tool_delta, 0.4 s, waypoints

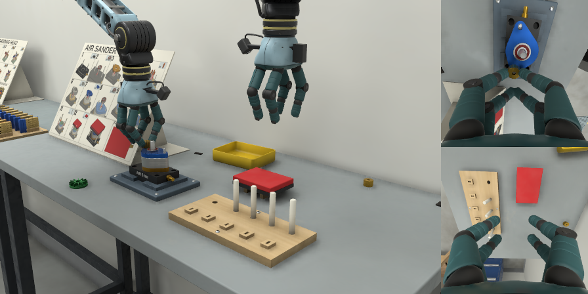R 102 189 837, 0 100 0, 68 0 74, 44, tips 18 -30 131, 19 30 131, -19 31 131, -19 -31 131. L -179 286 1000, -1 100 1, -63 1 -78, 12, tips 19 13 129, 19 -15 131, -19 -5 131, -19 5 130. Base. Camera 1258, 0 29 96, 100 1 0

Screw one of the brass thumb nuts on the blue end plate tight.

R500500500500500500500t501499500i500501500m500500500r500500500 L501495498499501524488t499475486i500539473m500537468r500463469 B500500500
